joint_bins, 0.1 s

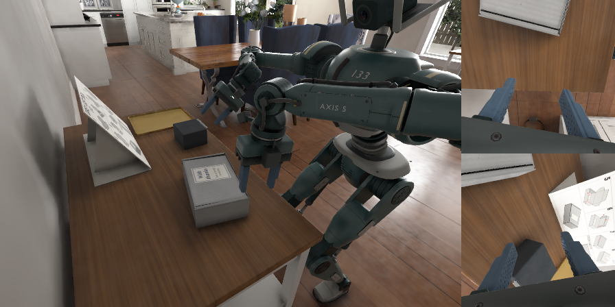R joints 86 57 -85 130 45 -80 -14, 491 -198 178, 71 0 -71, 71 0 71, 60. L joints 117 45 -113 102 104 -81 -37, 477 213 187, 8 0 -100, -100 -1 -8, 60. Torso joints 310. Base. Camera 668 599 551, -26 -79 -55, -95 30 2

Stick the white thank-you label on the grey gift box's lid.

128 128 128 128 128 127 128 138 128 129 128 129 128 128 128 138 128 128 128 128
